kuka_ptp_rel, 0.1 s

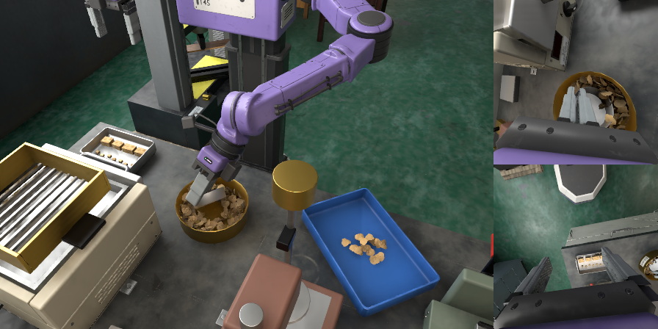R joints 141 39 59 111 97 99 -151, 429 -133 246, 0 0 -100, 0 100 0, 94. L joints 83 47 88 80 76 55 -80, 679 209 65, 46 -35 -81, -86 2 -50, 8. Torso joints 740. Camera 1101 538 668, -64 -32 -70, -42 91 -3

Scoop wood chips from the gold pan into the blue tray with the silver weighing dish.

L: PTP_REL {A1 -1.34, A2 -0.77, A3 1.97, A4 -4.01, A5 5.17, A6 2.08, A7 -3.37}
L: GRIP(6.1)
